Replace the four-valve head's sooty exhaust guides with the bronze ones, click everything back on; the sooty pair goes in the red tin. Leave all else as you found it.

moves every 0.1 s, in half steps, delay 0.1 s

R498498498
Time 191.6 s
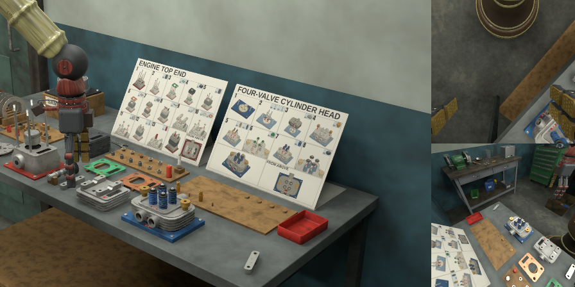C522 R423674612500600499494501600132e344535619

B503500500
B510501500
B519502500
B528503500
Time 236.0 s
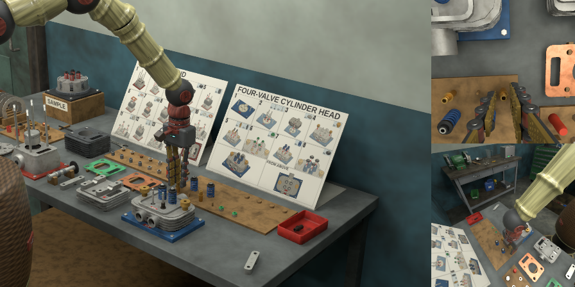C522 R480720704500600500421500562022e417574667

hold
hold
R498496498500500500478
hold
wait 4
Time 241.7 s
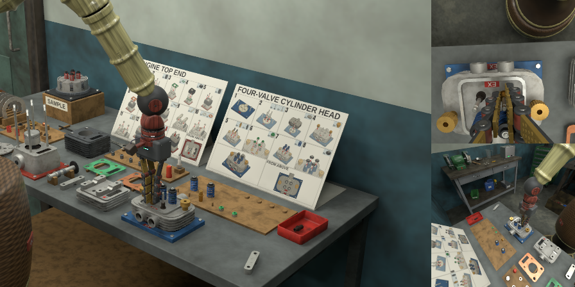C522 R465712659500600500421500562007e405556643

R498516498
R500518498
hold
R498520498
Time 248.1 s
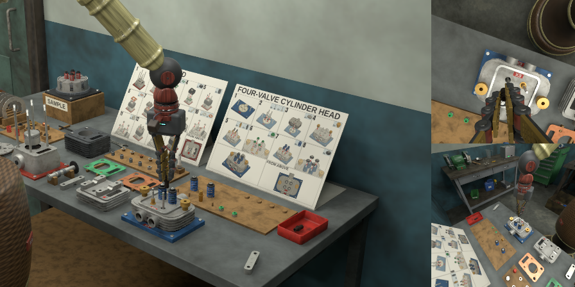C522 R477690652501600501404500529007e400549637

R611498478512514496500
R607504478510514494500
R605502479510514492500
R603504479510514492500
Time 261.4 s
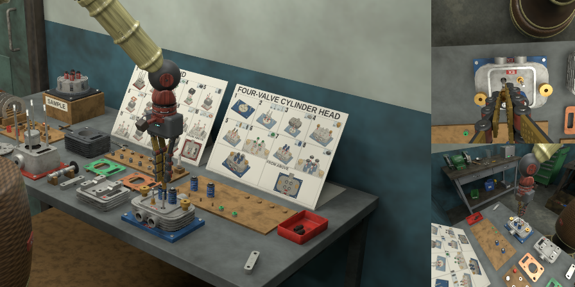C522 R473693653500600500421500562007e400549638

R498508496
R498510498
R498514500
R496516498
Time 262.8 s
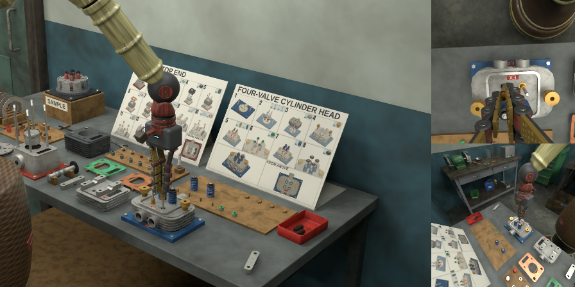C522 R472702653500600500421500562007e404552638

R498548498
R496536498
R498522498
R498516498
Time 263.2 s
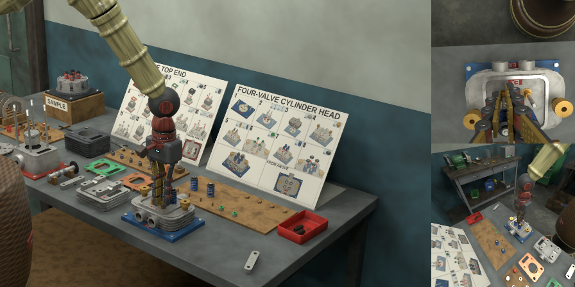C522 R472711653500600500421500562007e410557640

R498514498
R498516498
R500518498
R500520498
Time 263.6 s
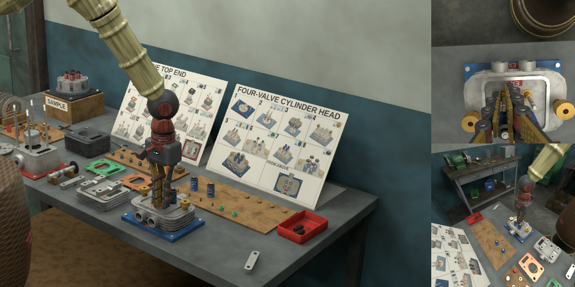C522 R472712653500600500421500562007e411558640

hold
hold
R498510498
R498500496
R498494496
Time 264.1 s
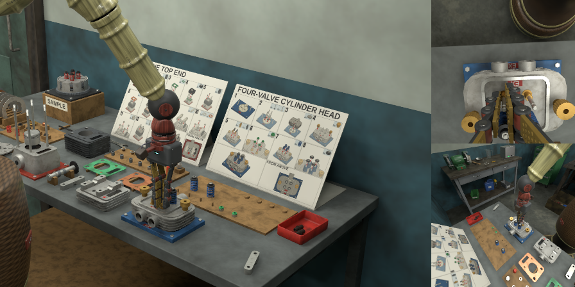C522 R472712653500600500421500562007e411559640

R498490496
hold
hold
R498490498500498498515
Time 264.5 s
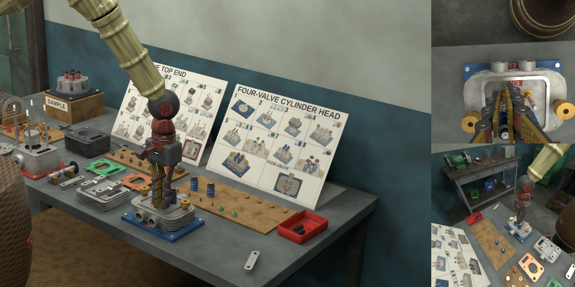C522 R472712653500600500421500562007e410558640

hold
hold
R500490498500500500500
hold
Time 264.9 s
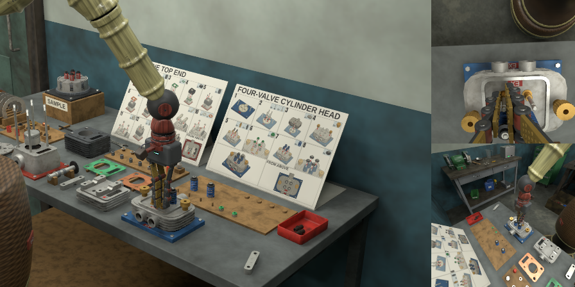C522 R472712653500600500421500561008e410558640

R498496498
hold
R498498498
R498494498
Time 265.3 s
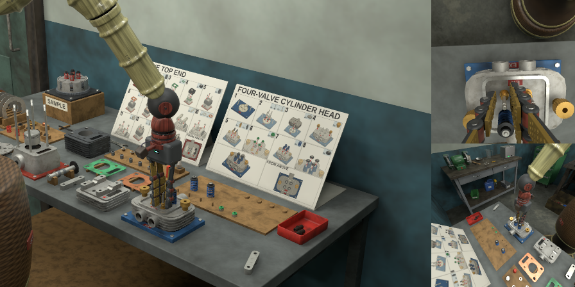C522 R472711653500600500421500562022e410557640

R498486498
R498474498
R498462498
R498452498
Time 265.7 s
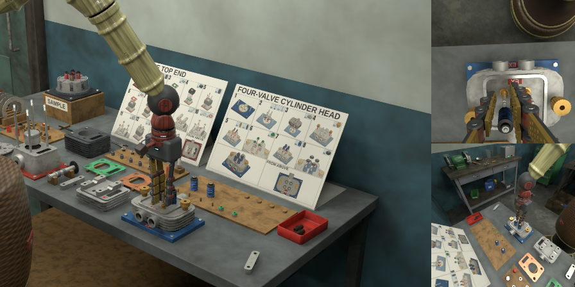C522 R472708653500600500421500561022e409556640

R498444498
R512446506500496500500
R539458521500490500500
R569478538500484500500
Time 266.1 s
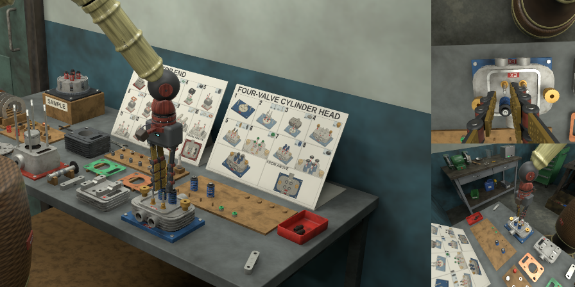C522 R474698654501600500420501560022e404551639

R587500547500482502500
R588518551502480502500
R588526549502480500500
R585534547502480498500
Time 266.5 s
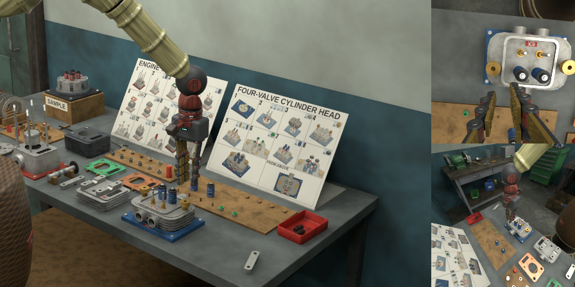C522 R491699664499600500413499549022e413558643

R581542545500482496500
R571550540500482496500
R559556534502482496500
R541554523502480498500
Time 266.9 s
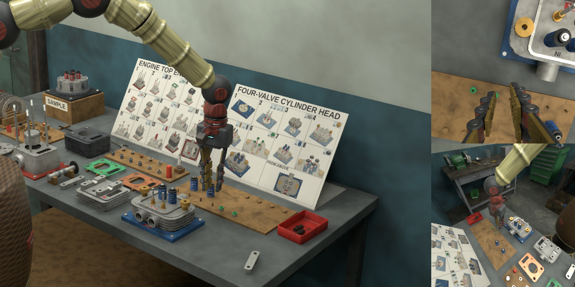C522 R507709673499600499407499538022e426572649

R522548511502480498500
R510532502500486496500
R500514500
R498500500500498498500
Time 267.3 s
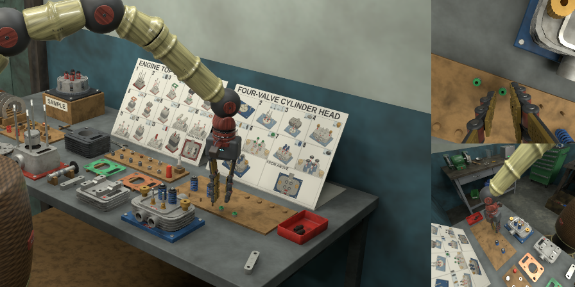C522 R512718675500600500404500527022e433582652

hold
hold
R500514498
R502528500
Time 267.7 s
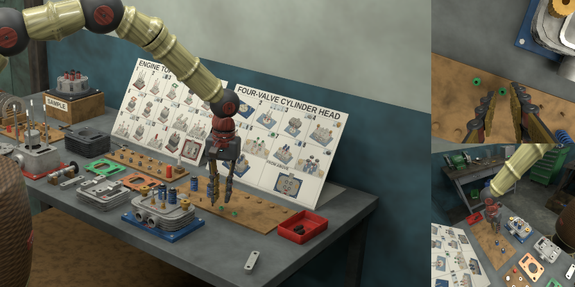C522 R512718675500600500404500527022e433582652

R500532500
R500522500
R498512498
R496506498
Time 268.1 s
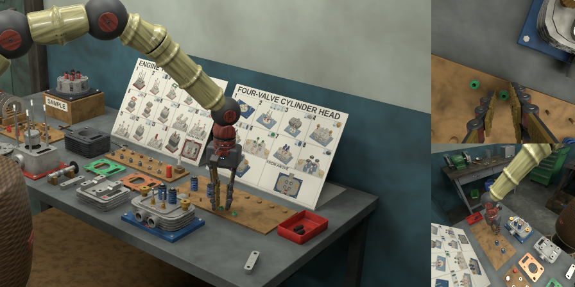C522 R513725676500600500404500527022e435586653

hold
R498500498
hold
hold
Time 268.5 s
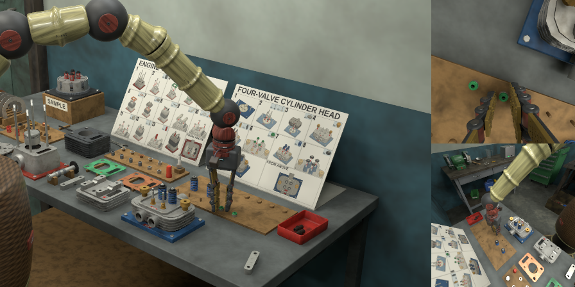C522 R513726676500600500404500527022e435587653

hold
R498496498502500500478
hold
hold
hold
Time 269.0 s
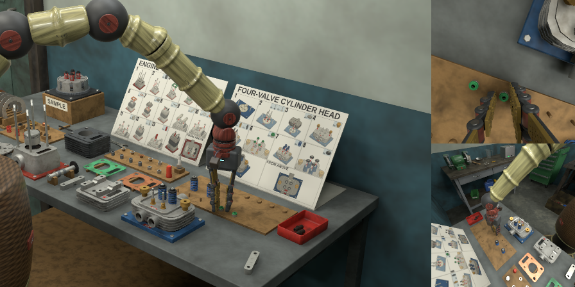C522 R513726676500600500404500527022e435587653

hold
hold
hold
hold
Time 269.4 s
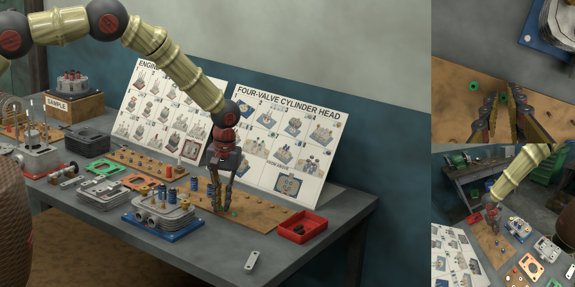C522 R513726676500600500404500527013e435587653

hold
hold
R496490498
R496482498
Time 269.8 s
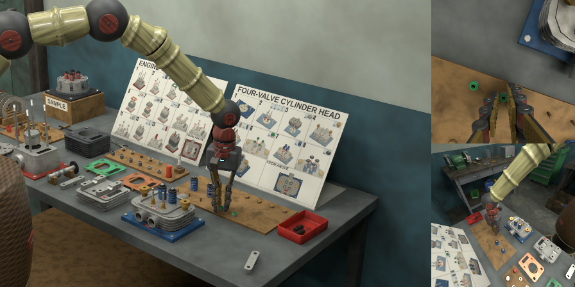C522 R513726676500600500404500527012e435587653

R498468498
R498456498
R492440496
R478426491
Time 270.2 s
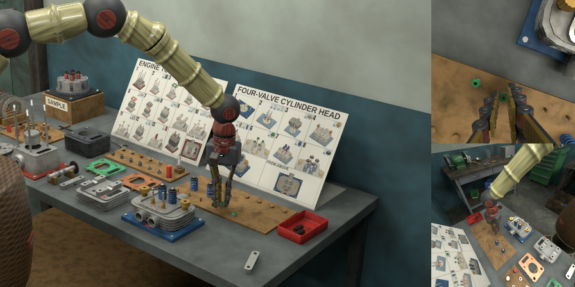C522 R513721676500600501404500527012e434584652

R458416485
R431420474
R407432465
R395446463
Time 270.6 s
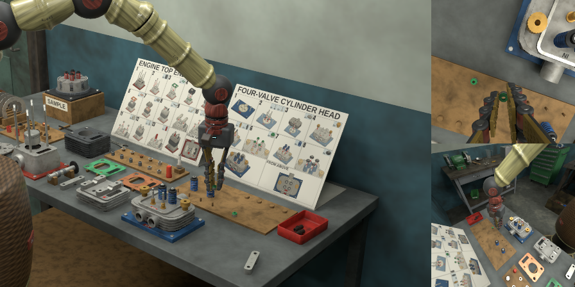C522 R505706673501600501404501527012e425570649

R391460460
R389472458
R391480460
R399488463
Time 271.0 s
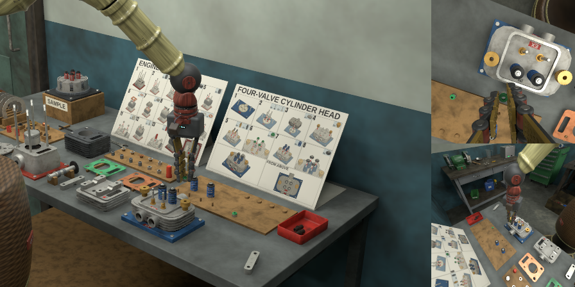C522 R484698666501600501404501527012e409555644

R417496469
R437508476
R460510485
hold
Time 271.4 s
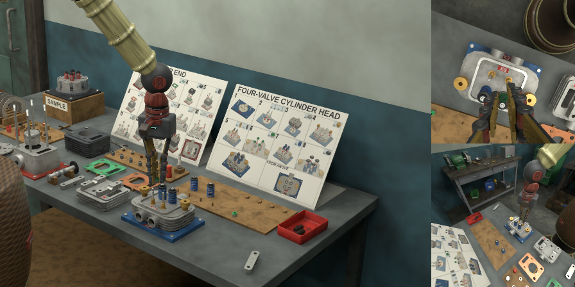C522 R467697660501600501404500527012e399549641

hold
hold
R496502498
R496508498
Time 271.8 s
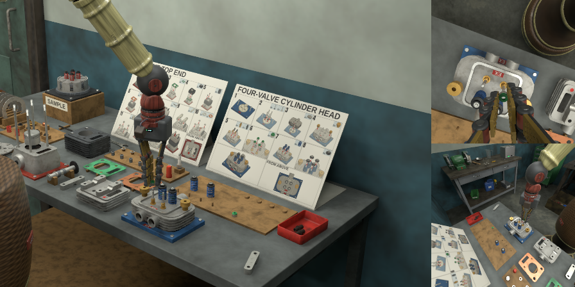C522 R465698659500600500404499527012e398549641

R496512498
R498512498
R498512498
R498512498
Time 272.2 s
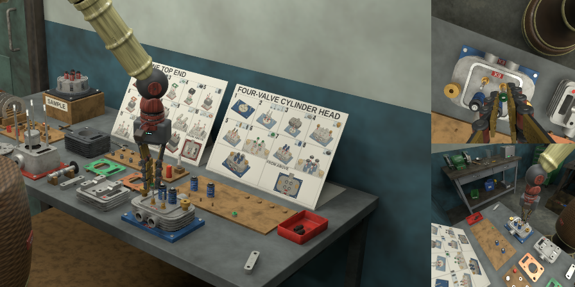C522 R465701659500600500404500527012e400550641

R498512498500500498500
R498516498
R498520498
R498526498
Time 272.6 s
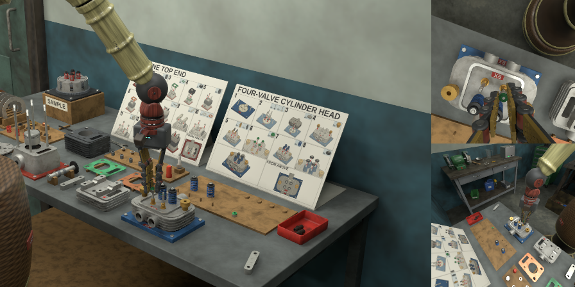C522 R465704659500600500404500527012e401551641

R498526498
R498522498
R498518498
R498518498
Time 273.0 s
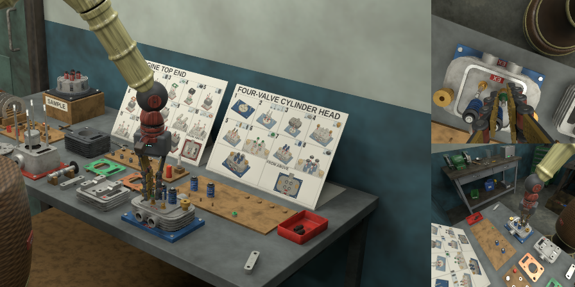C522 R465709659500600501404500527012e404554642

R498514498
R498516496
R498518496
R498520496
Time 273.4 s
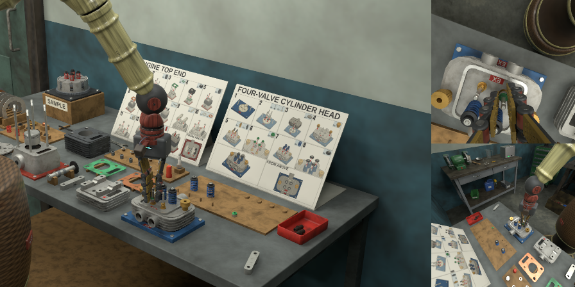C522 R465711659501600501404500527012e406556643

hold
hold
R498510496
R496500496
R496496496
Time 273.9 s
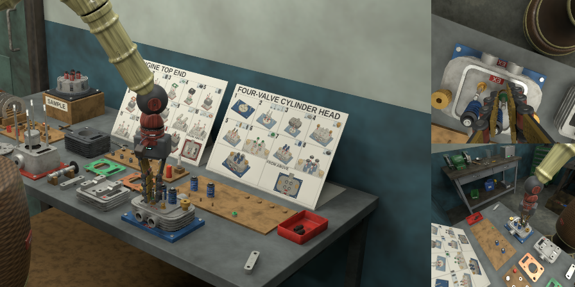C522 R465711659500600501404500526012e406556643

R496492496
hold
hold
R498492496498500500510
